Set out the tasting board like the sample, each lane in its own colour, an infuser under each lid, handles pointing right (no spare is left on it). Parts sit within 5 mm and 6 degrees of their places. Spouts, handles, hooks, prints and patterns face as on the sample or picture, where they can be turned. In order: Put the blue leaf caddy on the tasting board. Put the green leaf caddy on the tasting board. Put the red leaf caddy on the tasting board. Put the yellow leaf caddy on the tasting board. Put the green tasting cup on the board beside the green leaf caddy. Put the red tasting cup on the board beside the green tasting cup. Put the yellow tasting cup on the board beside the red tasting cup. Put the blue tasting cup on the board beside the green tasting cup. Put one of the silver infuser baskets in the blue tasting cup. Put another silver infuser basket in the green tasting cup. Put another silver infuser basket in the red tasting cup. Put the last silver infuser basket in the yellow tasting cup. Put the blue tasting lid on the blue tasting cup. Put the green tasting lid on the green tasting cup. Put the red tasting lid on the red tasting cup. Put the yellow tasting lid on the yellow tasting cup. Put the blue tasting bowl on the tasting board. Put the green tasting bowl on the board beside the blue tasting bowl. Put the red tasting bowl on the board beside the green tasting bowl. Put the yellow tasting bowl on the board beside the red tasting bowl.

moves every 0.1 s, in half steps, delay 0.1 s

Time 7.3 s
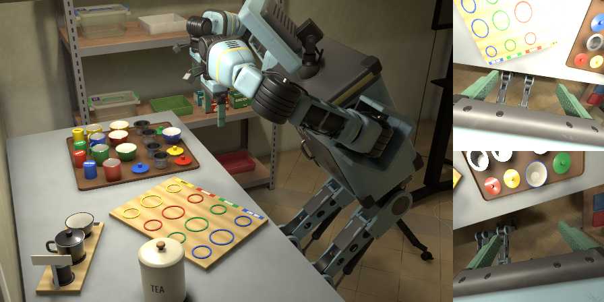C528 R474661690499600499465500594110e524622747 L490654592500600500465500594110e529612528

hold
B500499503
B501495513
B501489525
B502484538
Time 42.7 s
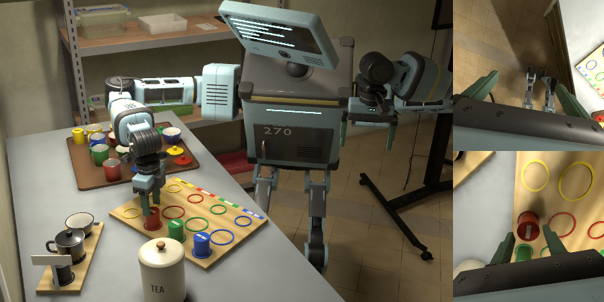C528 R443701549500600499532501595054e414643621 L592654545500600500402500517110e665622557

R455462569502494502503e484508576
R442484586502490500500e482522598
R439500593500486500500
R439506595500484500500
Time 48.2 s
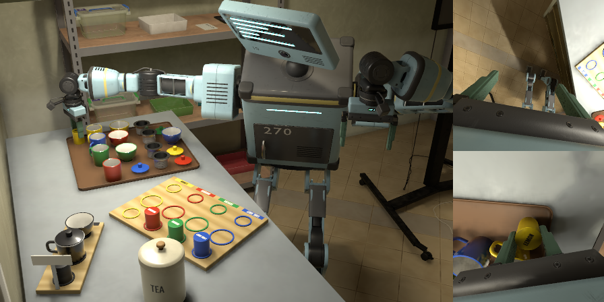C528 R351717693501600500437501577043e428662693 L592654545500600500402500517110e665622557

R500454498
R500426498
R504410496
R510420483
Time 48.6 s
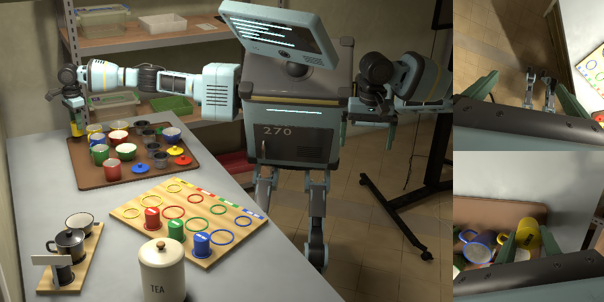C528 R352702693500600499437501577043e428656693 L592654545500600500402500517110e665622557

R520446464
R536472438500504500500
R550488417500508500500
R555498408500510498500
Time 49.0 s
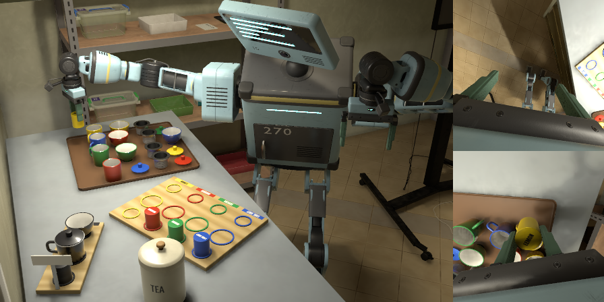C528 R358694681500600500439500579043e432656698 L592654545500600500402500517110e665622557

R557500404498512498500
R556502402498516500500e507516505
R558502402498516500500e502508502
R558500402498516498500e493510491
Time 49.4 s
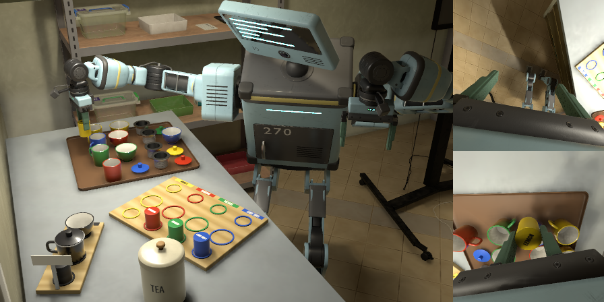C528 R370694660499600500447500585043e434659699 L592654545500600500402500517110e665623557

R556500402498516498500e486510483
R554500402498518498500e484492484
R556502402498518498500e480480480
R558502402500518498500e475484472
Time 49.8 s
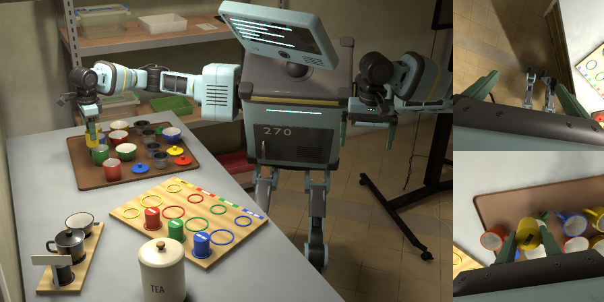C528 R382694639500600500459500591043e430658696 L592654545500600500402500517110e665622557

R557502404500518500500e470492461
R554500402498518500500e467494455
R554500402498518500500e467494451
R557504404500518498500
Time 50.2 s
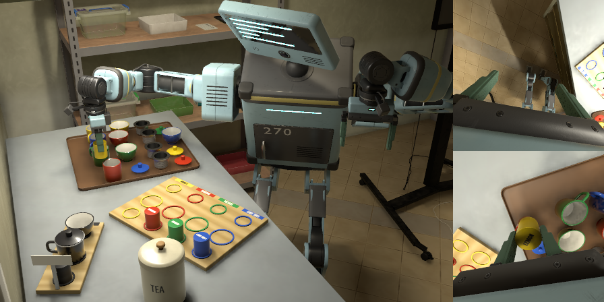C528 R394694618500600500471500596043e424656687 L592654545500600500402500517110e665622557

R557508404500518498500
R555516406498518500500
R555522406498516500500
R553526408498514500500
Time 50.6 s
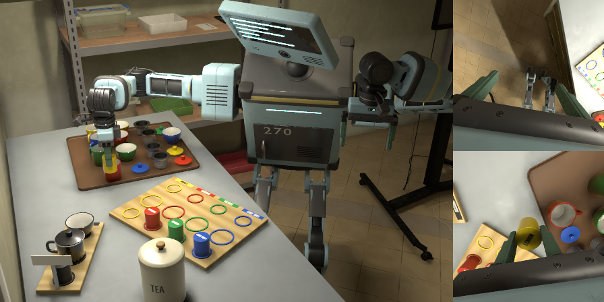C528 R407698594500600500485500599043e416654672 L592654545500600500402500517110e665622557

R553528408500514500500
R553530408500514500500
R553530408498512498500
R550528415498510498500
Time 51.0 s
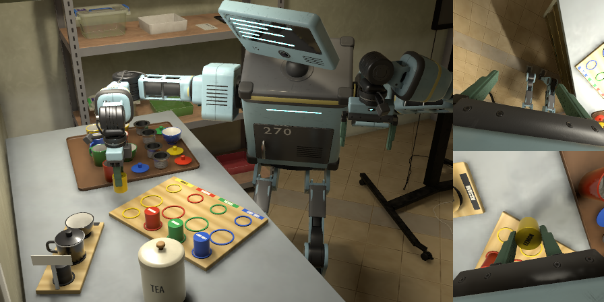C528 R417704576500600500494500600043e411651653 L592654545500600500402500517110e665622557

R543524427
R531518447500502500500
R519510466
R509504485
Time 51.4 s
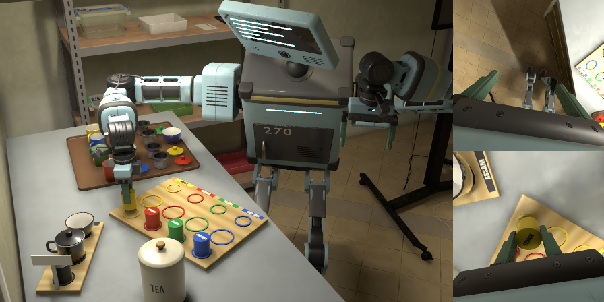C528 R424708564500600500497500600043e411649640 L592654545500600500402500517110e665622557

hold
hold
hold
hold
R500510502
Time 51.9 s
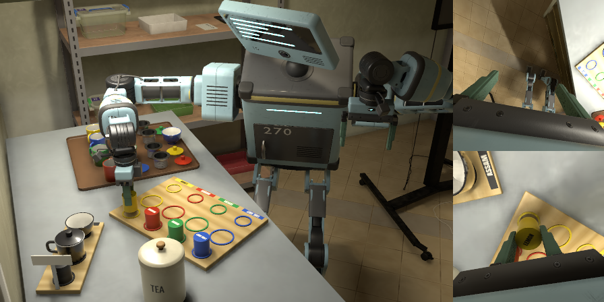C528 R424708564500600500496500600043e411649639 L592654545500600500402500517110e665622557

R500518502498502500500
R500518502
R500514500500500500500
R500512500
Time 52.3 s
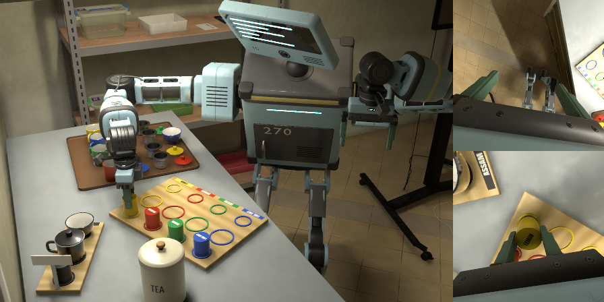C528 R424711564500600499497501600043e411649640 L592654545500600500402500517110e665622557

R500508500
hold
hold
R500500500500500500511
hold
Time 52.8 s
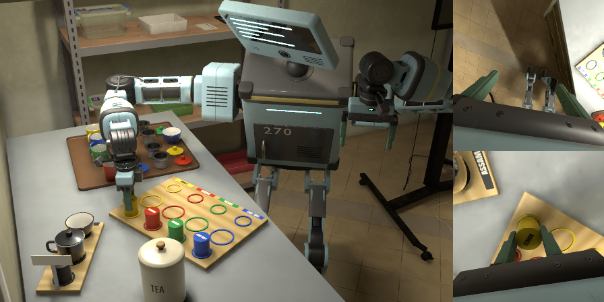C528 R424712564500600499497501600043e411649640 L592654545500600500402500517110e665622557

hold
hold
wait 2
R500480500
R498458500
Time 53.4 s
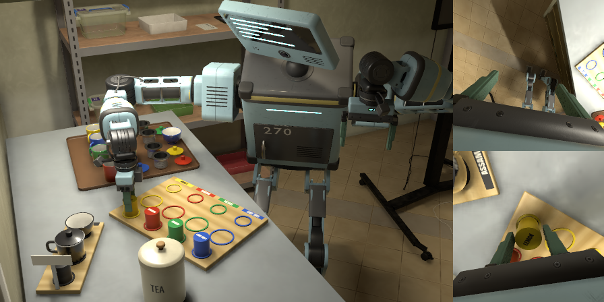C528 R424712564500600500497500600054e411649640 L592654545500600500402500517110e665622557

R498434504
R495424513
R480438538500498500500
R467462568500496500500
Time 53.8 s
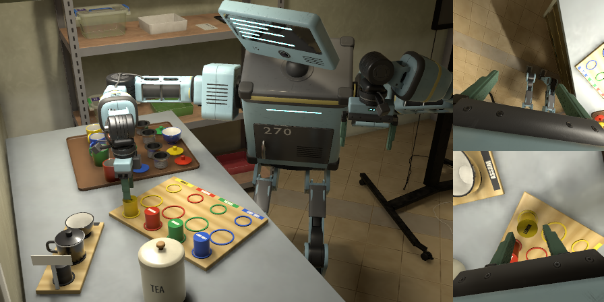C528 R423698566500600499497501600054e411648644 L592654545500600500402500517110e665622557

R457486587500492502500
R453502595502488502522
R452510597502486500500
R452510597500486500500
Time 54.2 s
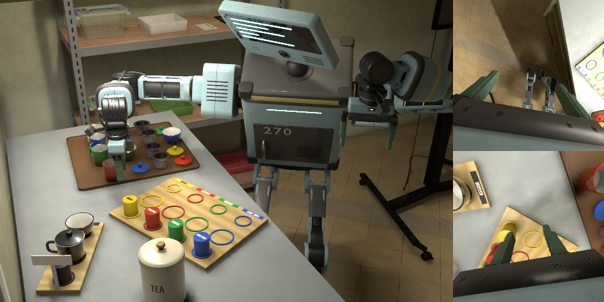C528 R414696585500600499490500599062e413655664 L592654545500600500402500517110e665622557

R452510599500486500500
R452510599502484500500
R452510597502484500500
R452510597502484500500e542508574
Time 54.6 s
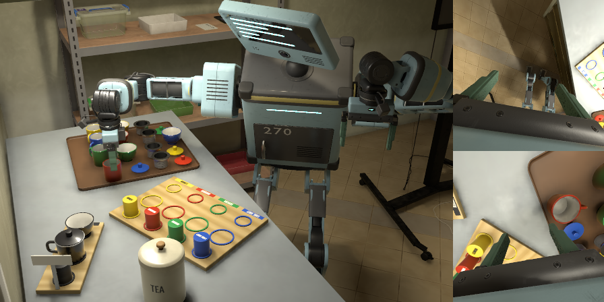C528 R404698607500600499478501598076e422662682 L592654545500600500402500517110e665622557

R452510597502484502500e544490574
R452510597502484502500e542496562
R452510597500484500500e541504552
R451510595500486500500e541504548
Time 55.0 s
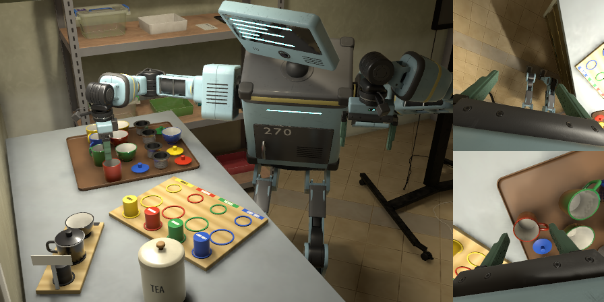C528 R394700628500600500467500594076e431662696 L592654545500600500402500517110e665622557

R455508591502490500500
R462508580502492500500
R472506559
R482504536
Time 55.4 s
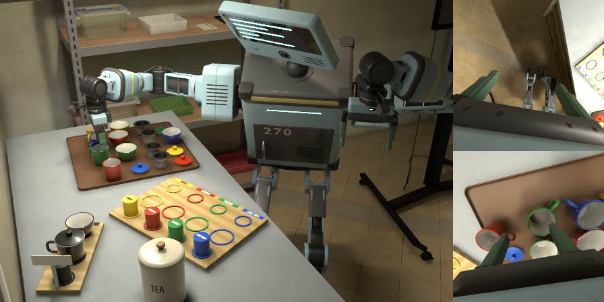C528 R385703647501600500460501592076e437663702 L592654545500600500402500517110e665622557

R491502515500500502500
hold
hold
R500514498
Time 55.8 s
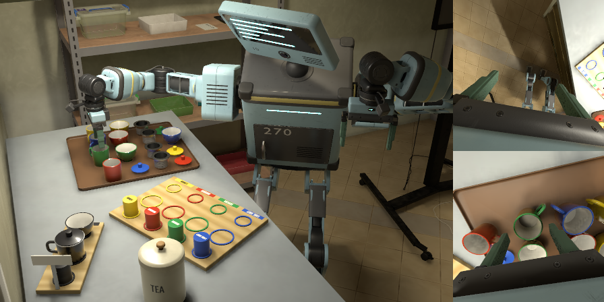C528 R383703650500600500460500592076e438663703 L592654545500600500402500517110e665622557

R500530498500500498500
R500540500
R500542502
R500534500
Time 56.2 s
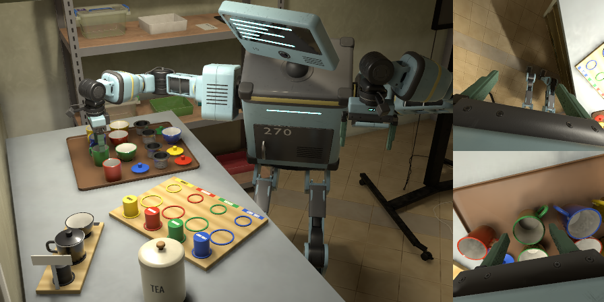C528 R383710650501600500460501592076e438665703 L592654545500600500402500517110e665622557

R500522500
R500510500
hold
hold
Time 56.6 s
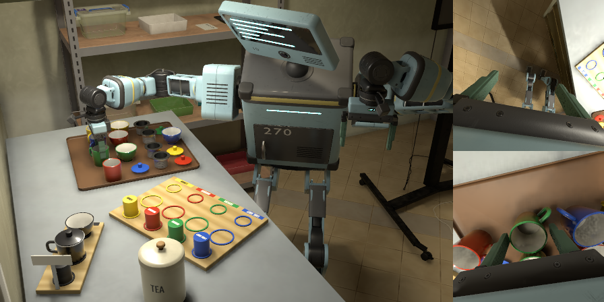C528 R383714650501600500460501592076e439666703 L592654545500600500402500517110e665622557

R500500500500500500480
hold
hold
hold
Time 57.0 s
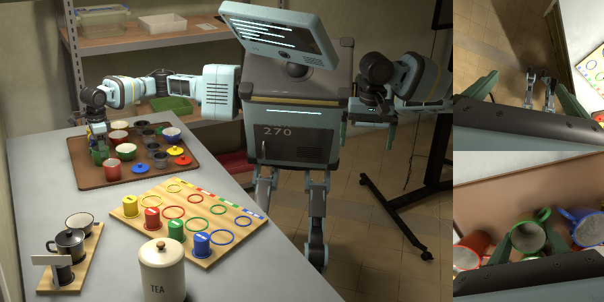C528 R383714650501600499460501592061e439666703 L592654545500600500402500517110e665622557

hold
R500500500500500500492
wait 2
R500482500500500500490
R500458498
R503430494
R511414489
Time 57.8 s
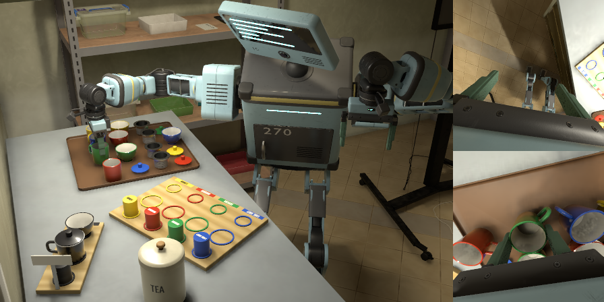C528 R383708650501600499460501592061e438664703 L592654545500600500402500517110e665622557

R529424471
R547444449e485468491
R560468436502502500500e485460493
R565484431500504500500e483476488
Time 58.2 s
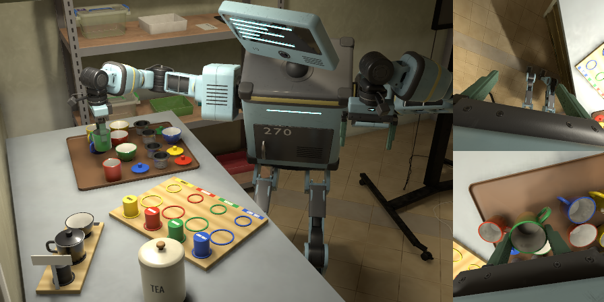C528 R391693642500600500460500592061e435658701 L592654545500600500402500517110e665622557

R569494427498504500500e478494478
R573498422500504498500e475496472
R574500420500506498500
R574502420500506498500
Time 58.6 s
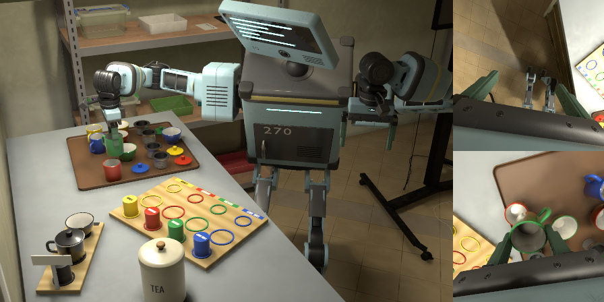C528 R406692625500600500463500593061e429656695 L592654545500600500402500517110e665622557

R573504422498506500500
R573508424498506500500
R573512424500506500500
R573514422500506498500
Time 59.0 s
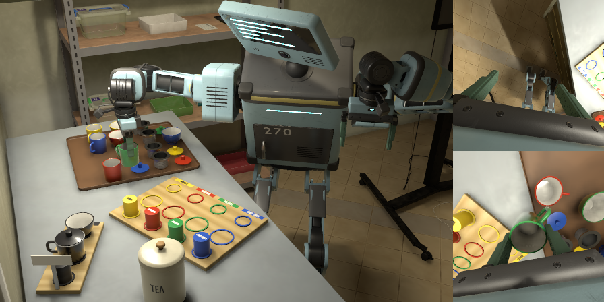C528 R423693606500600500468500595061e420654682 L592654545500600500402500517110e665622557

R571514422500506498500
R571514422498506500500
R573516424498506500500
R573516424500506500500
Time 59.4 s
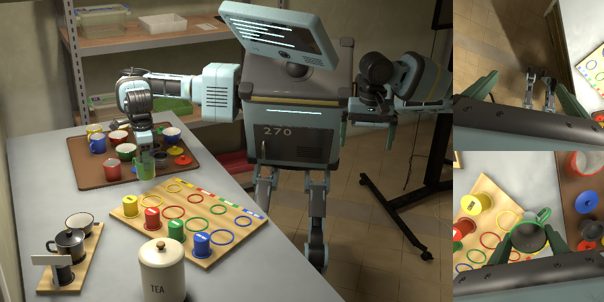C528 R437696591500600500472500596061e413651661 L592654545500600500402500517110e665622557

R571516422500506500500
R571516422500506498500
R571516424500506498500e503476387 Le500500500
R573516424498506500500e512474382
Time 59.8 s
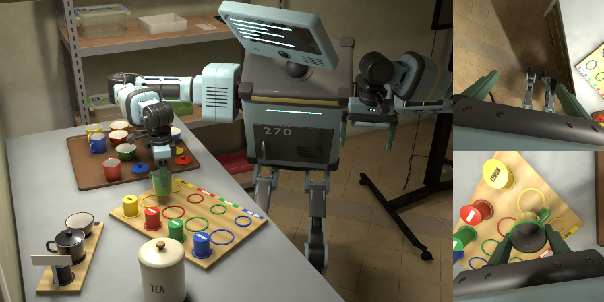C528 R454701572500600501477499597061e411647636 L592654545500600500402500517110e665622557

R571514422498506500500e520480383
R571516424e531488390
R565514429500502500500e532492402
R556512440500502500500e532496418
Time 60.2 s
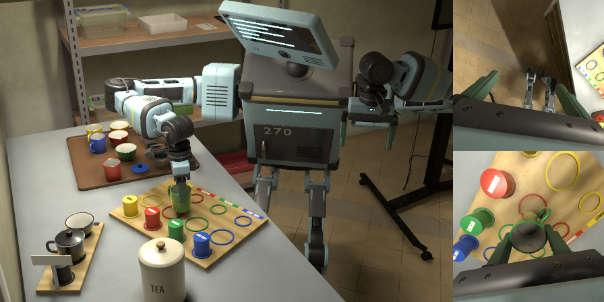C528 R469704556500600500480500598061e417644612 L592654545500600500402500517110e665622557

R542508458e525500445
R525504473
R511500487
hold
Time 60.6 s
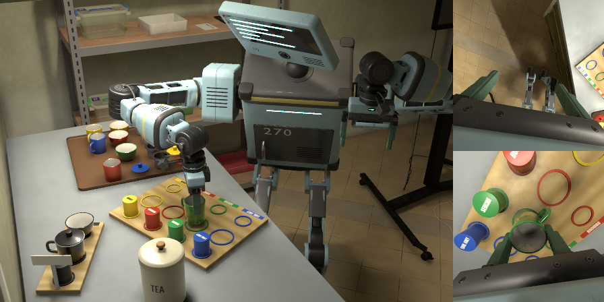C528 R475705549500600500481500598061e421644603 L592654545500600500402500517110e665622557

hold
hold
hold
R502508500498500500500
R502516500e502496498
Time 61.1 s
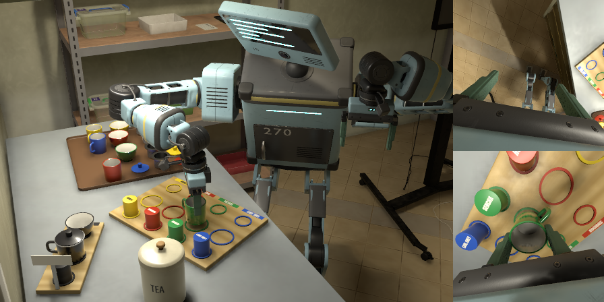C528 R476706549500600499480500598061e421644603 L592654545500600500402500517110e665623557

R502518500e504492496
R502514498e500490498
R500510500
R500504500
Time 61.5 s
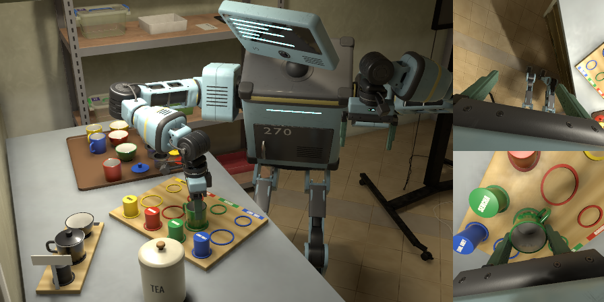C528 R476709549500600499480501598061e421643602 L592655545500600500402500517110e665623557

R500500500
hold
hold
R500502500500500500511
hold
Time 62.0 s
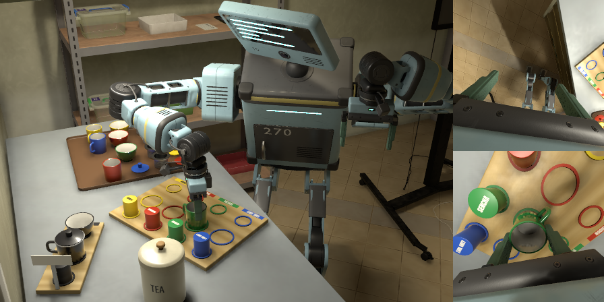C528 R476710549500600499480501598070e421643602 L592654545500600500402500517110e665622557

hold
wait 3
R500480500
R498458502
R496434502
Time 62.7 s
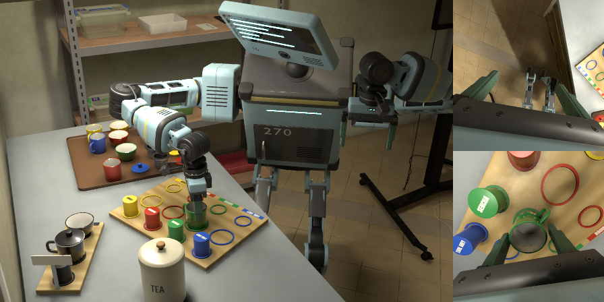C528 R476705549500600499481501598072e421641603 L592654545500600500402500517110e665622557

R491424507e496474517
R471438527500498500500e480490542
R447464550500496500500
R428488566500492500500
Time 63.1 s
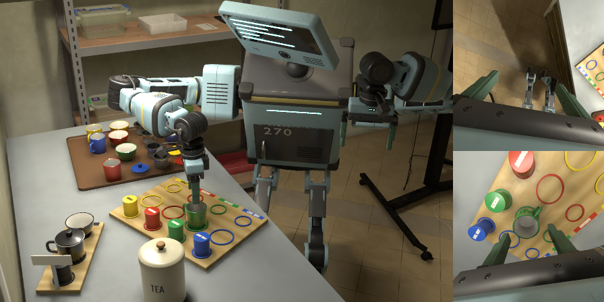C528 R471693553500600499480501598072e417638612 L593654545500600500402500517110e665622557

R423504572500488502504
R421510574500486502500
R423512574502486500500
R421512574502484500500
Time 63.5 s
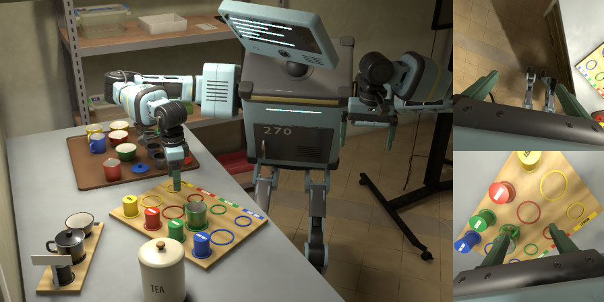C528 R453694571500600499470501595076e411644636 L592654545500600500402500517110e665622557

R421510574500484502500
R421510574500484502500
R421512572502484500500
R421512572502482500500
